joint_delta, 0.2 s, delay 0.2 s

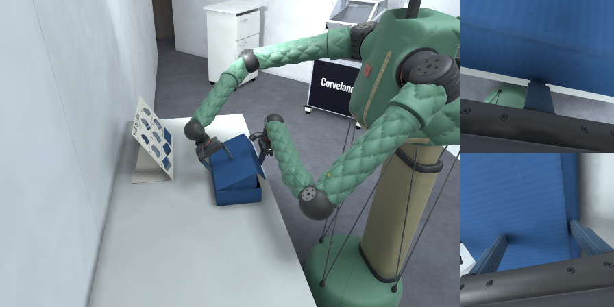R joints 74 29 -99 81 103 -90 -40, 742 -116 103, -52 1 -85, 85 1 -52, 102. L joints 50 19 -86 114 36 -96 90, 555 -117 88, 26 0 -97, 0 -100 0, 0. Torso joints 852. Base. Camera 884 1196 1013, -12 -83 -55, -99 14 0

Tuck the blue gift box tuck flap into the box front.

R495486503466535460484499 L515499513483515505482501 B500500500
